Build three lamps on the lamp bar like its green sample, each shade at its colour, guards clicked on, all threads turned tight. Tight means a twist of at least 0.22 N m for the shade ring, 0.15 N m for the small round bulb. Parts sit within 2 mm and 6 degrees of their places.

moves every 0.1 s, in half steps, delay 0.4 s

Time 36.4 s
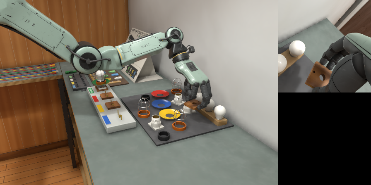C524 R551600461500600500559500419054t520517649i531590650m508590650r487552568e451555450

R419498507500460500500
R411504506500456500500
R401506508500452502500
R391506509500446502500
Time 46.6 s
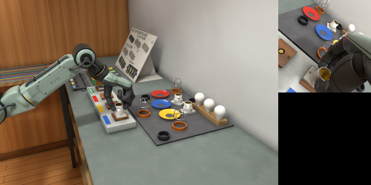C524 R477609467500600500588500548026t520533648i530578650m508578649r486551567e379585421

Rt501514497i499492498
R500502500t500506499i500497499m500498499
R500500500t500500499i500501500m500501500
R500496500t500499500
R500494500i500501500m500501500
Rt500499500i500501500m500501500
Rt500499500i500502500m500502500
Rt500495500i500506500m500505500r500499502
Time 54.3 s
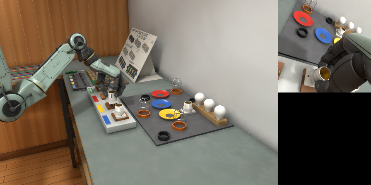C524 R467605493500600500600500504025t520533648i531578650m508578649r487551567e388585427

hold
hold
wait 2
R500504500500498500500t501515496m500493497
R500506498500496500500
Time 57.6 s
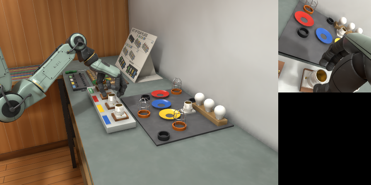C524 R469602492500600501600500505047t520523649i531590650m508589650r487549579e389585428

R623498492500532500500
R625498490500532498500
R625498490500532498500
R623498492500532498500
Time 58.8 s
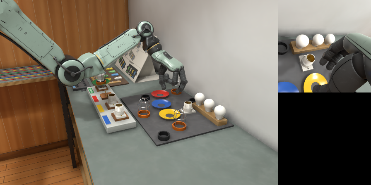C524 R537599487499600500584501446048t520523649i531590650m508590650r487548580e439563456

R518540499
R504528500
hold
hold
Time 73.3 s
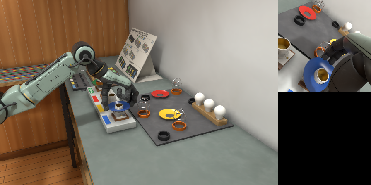C524 R477608466500600500590500544084t519504649i531607650m508607650r487551567e379585421

hold
hold
R500500500t499509500i499496500m500495500
R500496500t500503500i500499500m500498500
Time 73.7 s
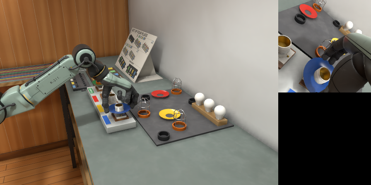C524 R477609466500600500590500544084t519504649i531607650m508607650r487551567e379585420

R500494500t500499500i500501500m500501500
R500494500
Rt500499500i500501500m500501500
Ri500501500m500501500
Rt500497500i500503500m500504500r500500501
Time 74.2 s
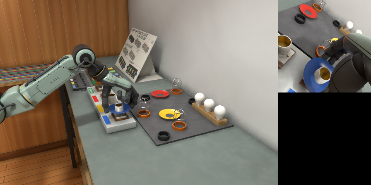C524 R477609466500600500590500544086t519503648i531607650m508607650r487551567e379585421

Rt500495500i500507500m500507500r500498505
Rt501496500r500499506
Rr500499506
R500494500r500499506
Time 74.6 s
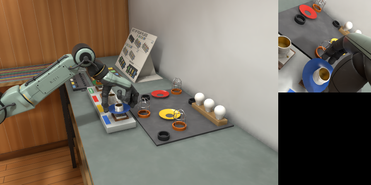C524 R477608466500600500590500544089t519501648i531609650m508609650r487551568e379585421

R502476500500502500500t500498501i500502500m500502500r500499506
R510458503r500499504
R534448508t500499500
R561452514500502500500r500500501
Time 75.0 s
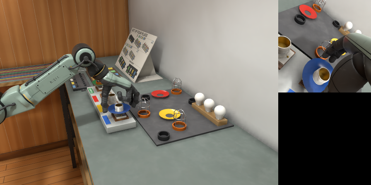C524 R477607466500600500590500544099t520497648i531615650m508615650r487549576e379585421

R593474520500504500500
R617496524500504500500
R627508526500504500500
R627512526500506500500
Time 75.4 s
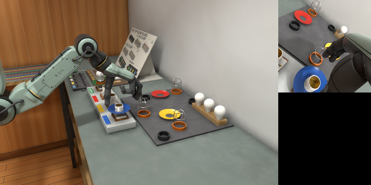C524 R487597469500600500591500542102t519496649i531617650m508617650r487549579e390585425

R617522526500506498500
R603538523500504496500
R577564515500504496500
R554580509
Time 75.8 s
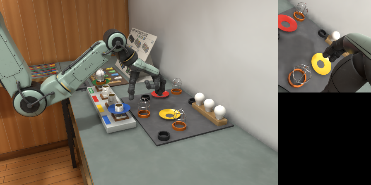C524 R511599473498600500592502539102t519495648i531617650m508617650r487549580e414580433

R526572506
R508554503502502496500
R500530500
hold
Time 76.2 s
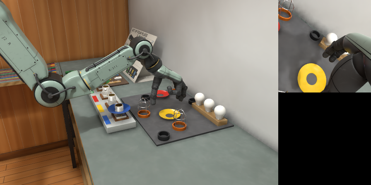C524 R529611477498600499593502537102t519495648i531617650m508617650r487549580e425576436

hold
R500504500
R498512500500500498500
R498522498
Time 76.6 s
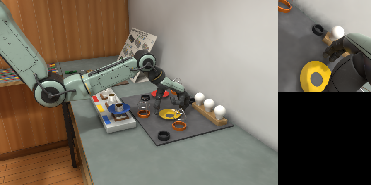C524 R530618477500600500593500536102t519495648i531617650m508617650r487549580e424576436

R498526498500500498500
R498524500t500503500m500498500
R500518500t500506500i499496500m500495500
R500514500t500509500i499493499m500492500
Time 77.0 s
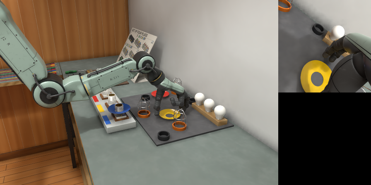C524 R530621477501600500593499536102t519495648i531617650m508617650r487549580e423577435

Rt500513501i500490500m500489501
Rt500505501i501500500m500499501
Rt500510501i500499500m500497500r500500499
Rt501513501i499498500m500496500r500500496
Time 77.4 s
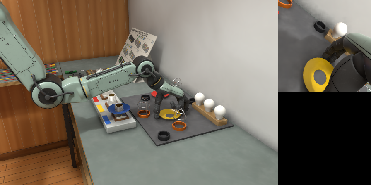C524 R530623477502600500593498536096t519496648i530611650m508613649r487549580e422577435

Rt501516501i499495500m500495500
Rr500500496
Ri500497500m500495500r500500497
Rt501514500i500496500r500500497
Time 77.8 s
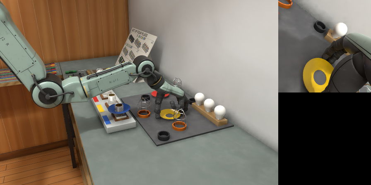C524 R530623477501600500593499536091t519499648i531609650m508610650r487549578e422577435

R498512500r500500497
R498498500500500500500r500501497
R498478500500500502500t501514500i500494500m500495500r500501497
R494444502
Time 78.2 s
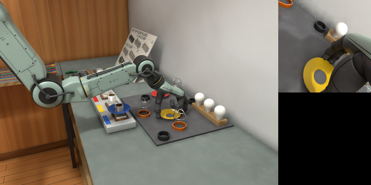C524 R530623477501600500593499536086t519503648i531607650m508608649r487549573e423577435

R486416503t500511501i499492501m500495500r500501497
R470410506
R455412511
R441424516r500501499
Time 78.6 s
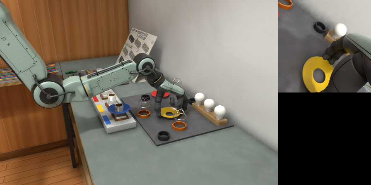C524 R530618477500600500593500536083t519505648i531608650m508607650r487550570e423577435

R427436519t501510500i500496500
R410450522t500495499i501502499m500501500r500498512
R402462522m500501500
R437480514r500498510
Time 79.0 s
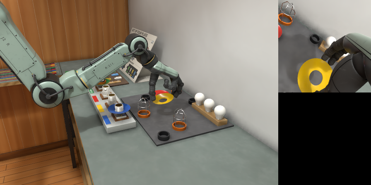C524 R518597480501600500593499536068t520515649i530601651m508603650r487551568e420578436

R478496507
R498502502500498504500
hold
hold
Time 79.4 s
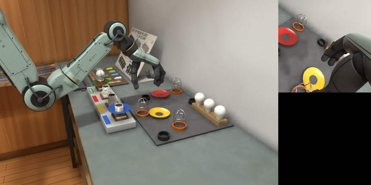C524 R503590484501600500593499536075t519509648i531603650m508603650r487548579e412581436

R498496500500500500500
R500494500t500497500i500503500m500503500
R500496500t500493500i500507500m500507500
R500496500t500490500i500510500m500510500
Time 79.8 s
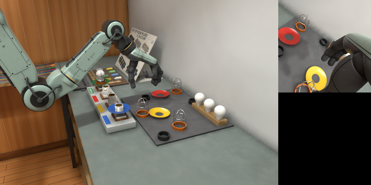C524 R503591484500600500593500537075t519509648i531603650m508603650r487548580e412580436

R500496500t500489500i500510500m500510500
R500494500
hold
hold
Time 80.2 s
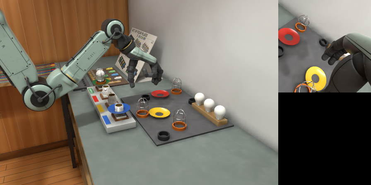C524 R503590484500600500593500537092t519501648i531612650m508612650r487548580e412580437

hold
R518492497500494500500
R537486492500488500500
R553498489500478500500
R559522488500468500500
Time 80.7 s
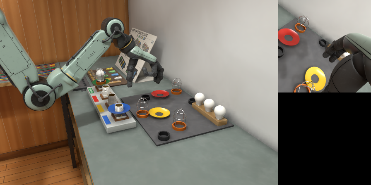C524 R503589484500600500593500537102t519495648i531616650m508616650r487548580e413580437

R551556489500458500500
R539586492500450498500
R524606496502448498500
R514608497502452498500
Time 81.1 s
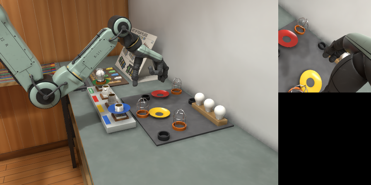C524 R513590482500600500586501552102t519495648i531616650m508616650r487548580e421577437

R506586496502468498500
R502558498500486498500
R498528500
hold
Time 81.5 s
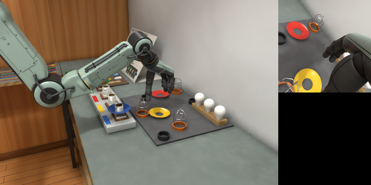C524 R519608481499600499564501577102t519495648i531616650m508616650r487548580e425576433

hold
hold
R500512502502500500500
R500524502504500498500
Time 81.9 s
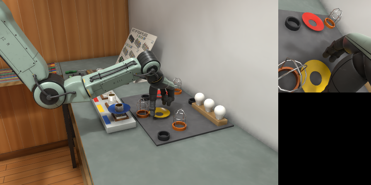C524 R519618481500600499555500583102t519495648i531616650m508616650r487548580e425576433

R500526500
R500524500t500503500i500498500m500498500
R500518500t500507500i500494500m500495500
R498514500t500510500i500491500m500491500
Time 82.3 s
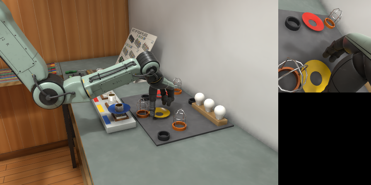C524 R519620481500600500555499583102t519495648i531616650m508616650r487548580e424577432

Rt500514501i500490500m500488500
Rt500509501i500494500m500494501
R500514502502500500500t500509501i500496500m500495501
Rt500504501i500499500m500500501
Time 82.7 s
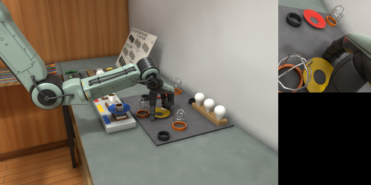C524 R520623481501600501556498583099t519495648i531612650m508615649r487548580e424577432

Rt500508501i500498500m500498500r500500499
Rt501512501i499496500m500497500r500500497
Rt501515501i499495500m500495500r500500496
hold
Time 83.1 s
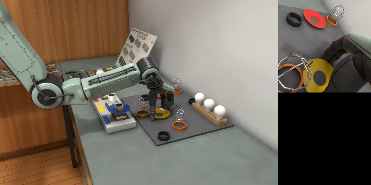C524 R520623481501600501556498583089t519498648i531605650m508607650r487548579e424577432

R498512500t501515501r500500497
R498498500500500502500t501515501i500495500m500496500r500500497
R498476500
R500440502500500500500t500512501i500492501m500495500r500501497
R498410500
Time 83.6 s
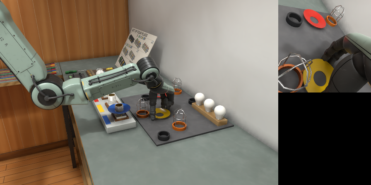C524 R520623481501600501556499583085t519500648i530604650m508605650r487548575e424577432

R494404502i499492500r500501497
R486414503500502502500
R453434511500504502500r500501497
R417452521500504502500
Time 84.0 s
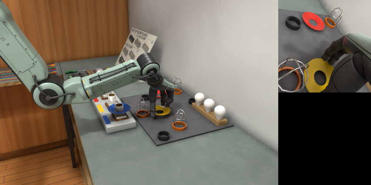C524 R519612481501600500556499583084t519502649i531604650m508605650r487549572e425576433

R386468527500504502500
R374478530500504502500t501513500r500501499
R372486530500504502500
R376492530498504502500
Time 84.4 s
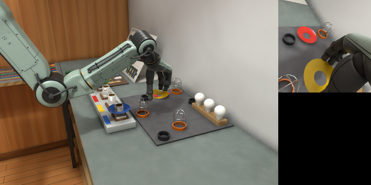C524 R512598483501600501557499582084t519502649i531604650m508605650r487550569e422578434

R386510527500504502500
R404528524500504502500
R437542514
R470544506
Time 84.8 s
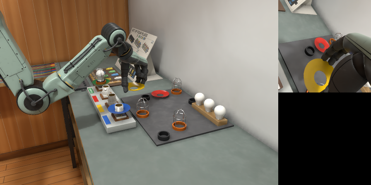C524 R482593490501600500560499580083t519502648i531604650m508605650r487551568e403583432

R492528501
R500510502
hold
hold
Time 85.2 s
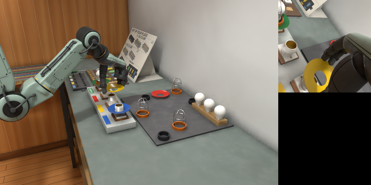C524 R468601493501600500562500578083t519502648i531604650m508605650r487551568e389585426

hold
R498502498
R496506498
R496508500
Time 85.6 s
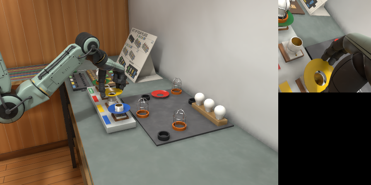C524 R467602494500600500562500579083t519502648i531604650m508605650r487551568e389585426

R498508500
R500510500
R502510500
R500510500
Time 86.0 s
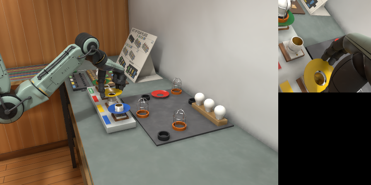C524 R467603494500600500562500579083t519502648i531604650m508605650r487551568e388585425

R500510500
R500510500
R500510500
R500510500
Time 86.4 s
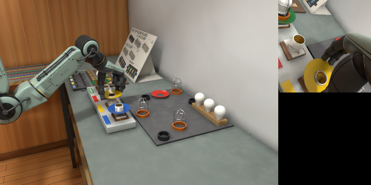C524 R467605494500600500562500579083t519502648i531604650m508605650r487551568e387585425

R500510500
R500510500
R500508500
hold
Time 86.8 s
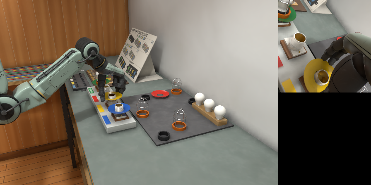C524 R467607494500600500562500579083t519502648i531604650m508605650r487551568e386585424

hold
Rt501509501i499495500m500497500
R500498500t500503500i500498500m500499500
R500494500t500499500i500501500m500501500
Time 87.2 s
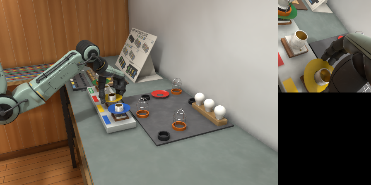C524 R467609494500600500562500579083t519502648i531604650m508605650r487551568e386585424

R500492500
Ri500501500m500501500
Rt500499500i500501500m500501500
Rt500497500i500503500m500503500
Rt500494500i500508500m500508500r500499503
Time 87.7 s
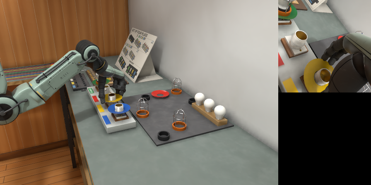C524 R467608494500600500562500579086t519500648i531605650m508606650r487551568e386585424

Rt500496500i500509500m500508500r500498507
Rt501499501r500497508
R500496500t501502501r500498508
R502480500t501500500i499502500m500502500
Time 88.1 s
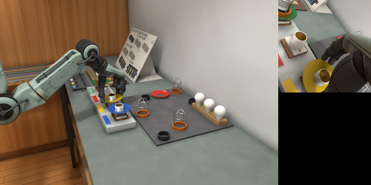C524 R467608494500600500562500579091t519498648i531608650m508608650r487551568e386585424

R510464507r500500503
R531458520500496502500t500499500
R554462538500494502500r500500501
R577480553500494500500
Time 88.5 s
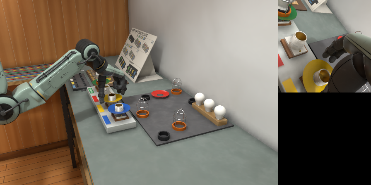C524 R467606494500600500562500579100t520496649i531616650m508615650r487548578e387585424

R590496564500494500500
R596508566500492500500
R598514566502492498500
R596518566502492498500
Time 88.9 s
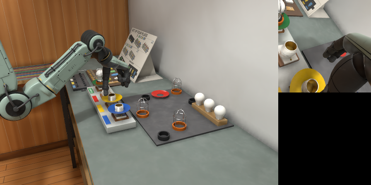C524 R476599499500600500560500580102t520495649i530617650m508616650r487548579e401583433

R592518564502492498500
R584520560502494498500
R579524555502494496500
R569532549502494496500
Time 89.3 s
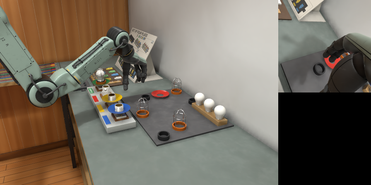C524 R499602516499600500554501584102t520495649i530617650m508616650r487548579e420576445

R558544540
R548550531502498498500
R529548520
R513542509
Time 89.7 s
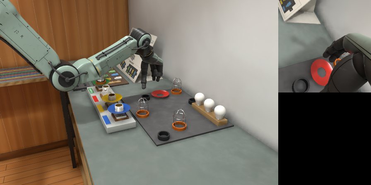C524 R515606527499600500550501587102t520495649i530617650m508616650r487548579e435566455

R502526502
hold
hold
R500512500502500498500
